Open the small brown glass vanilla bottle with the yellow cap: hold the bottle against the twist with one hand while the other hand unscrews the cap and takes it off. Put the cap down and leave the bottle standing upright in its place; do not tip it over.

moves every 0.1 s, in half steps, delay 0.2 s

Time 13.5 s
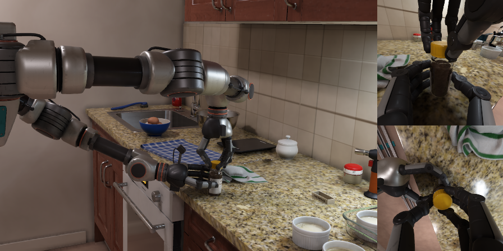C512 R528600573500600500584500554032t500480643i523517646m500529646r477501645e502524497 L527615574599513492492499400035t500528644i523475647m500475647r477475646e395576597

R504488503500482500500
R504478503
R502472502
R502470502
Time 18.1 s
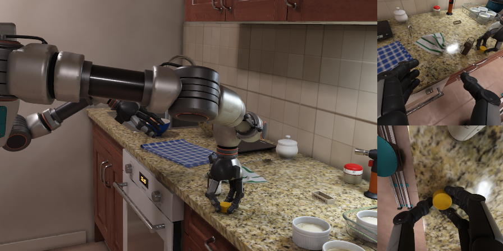C512 R534621542500600500587500549035t500478644i523518646m500530646r477503646e510531470 L477585613581559494493500400084t500552645i523450646m500450646r477450647e357590611

Rt500499500i500502500m500502500r500503500
Rt500496500i500505500m500505500r500507500
Rt500488500i500513500m500512500r500516500
Rt500481500i500519500m500518500r500532500
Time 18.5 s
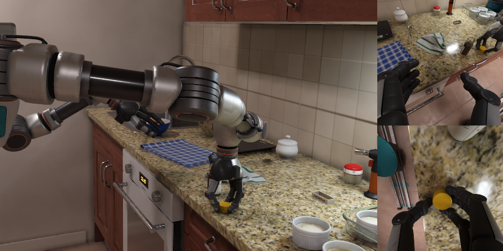C512 R534622542500600500587500549038t500476644i523520646m500532646r477505645e510531470 L477585613581559494493500400084t500552645i523450646m500450646r477450647e357590611

Rt500480500i500519500m500518500r500533500
Rt500488500i500515500m500513500r500533498
Rt500499500i500510500r500527497
Rt500504501m500500501r500520498
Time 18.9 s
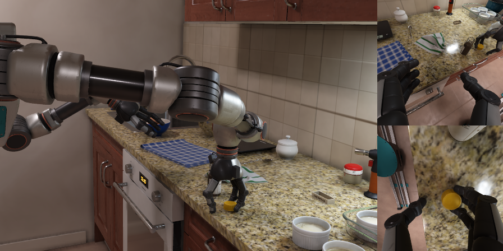C512 R534622542500600500587500549080t500458644i523540646m500555646r477537644e510531470 L477585613581559494493500400084t500552645i523450646m500450646r477450647e357590611

Ri500504501m500494501
Rt500502500i500505501m500499501r500509501
Rt500515497i500492500m500491501r500488502
Rt500528493i500483499m500485501r500476502
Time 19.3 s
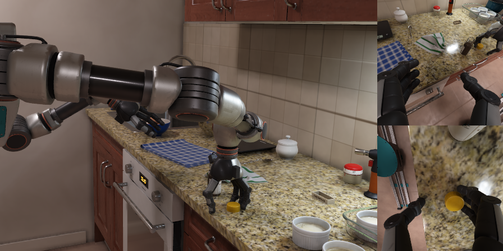C512 R534621542500600500587500549076t500461645i523542646m500554646r477553643e510531470 L477585613581559494493500400084t500552645i523450646m500450646r477450647e357590611

Rt500534488i500477497m500479500r500471499
Rt500526491i500480497m500478499r500475498
Rt500481505i500507502m500487500r500503502
Rt500470508i500514503m500492500
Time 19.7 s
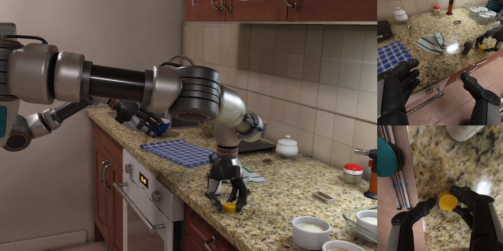C512 R534621543500600500587500549034t500489637i523523644m500540647r477528645e510531470 L477585613581559494493500400084t500552645i523450646m500450646r477450647e357590611

Rt500468506i500517502m500492499r500510501
Rt500485502i500507500m500494500r500505500
Rt500497500i500505500m500498500
Rm500502500r500502500
